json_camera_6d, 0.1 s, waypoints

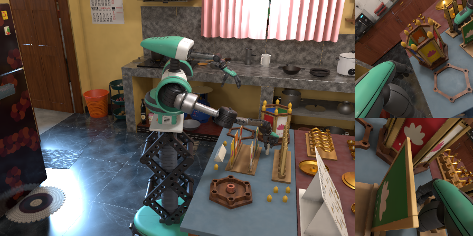R 570 181 1988, 2 92 40, 74 -28 61, 20, tips 16 32 125, 22 68 126, 3 67 127, -10 40 66, -21 39 60. L 376 -226 2234, 1 92 40, -95 -11 29, 96, tips 15 12 123, 21 -106 124, 4 -106 125, -13 -107 122, -28 -104 102. Base. Camera 1031, -2 -92 -40
{"right": {"position": [0.570, 0.181, 1.988], "rotation": [-0.671, -0.287, 0.683, 0.741, -0.280, 0.610], "gripper": 0.020, "thumb": [0.016, 0.032, 0.125], "index": [0.022, 0.068, 0.126], "middle": [0.003, 0.067, 0.127], "ring": [-0.010, 0.040, 0.066], "little": [-0.021, 0.039, 0.060]}, "left": {"position": [0.376, -0.226, 2.234], "rotation": [-0.311, 0.380, -0.871, -0.950, -0.113, 0.290], "gripper": 0.096, "thumb": [0.015, 0.012, 0.123], "index": [0.021, -0.106, 0.124], "middle": [0.004, -0.106, 0.125], "ring": [-0.013, -0.107, 0.122], "little": [-0.028, -0.104, 0.102]}, "base": [0.000, 0.000, 0.000]}

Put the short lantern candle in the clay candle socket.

{"right": {"position": [0.570, 0.181, 1.988], "rotation": [-0.674, -0.283, 0.682, 0.739, -0.285, 0.611], "gripper": 0.011, "thumb": [0.017, 0.035, 0.125], "index": [0.021, 0.062, 0.126], "middle": [0.004, 0.059, 0.125], "ring": [-0.010, 0.040, 0.066], "little": [-0.021, 0.039, 0.059]}, "left": {"position": [0.375, -0.226, 2.233], "rotation": [-0.311, 0.381, -0.871, -0.950, -0.113, 0.290], "gripper": 0.096, "thumb": [0.015, 0.012, 0.123], "index": [0.021, -0.106, 0.124], "middle": [0.004, -0.106, 0.125], "ring": [-0.013, -0.107, 0.122], "little": [-0.028, -0.104, 0.102]}, "base": [0.000, 0.000, 0.000]}
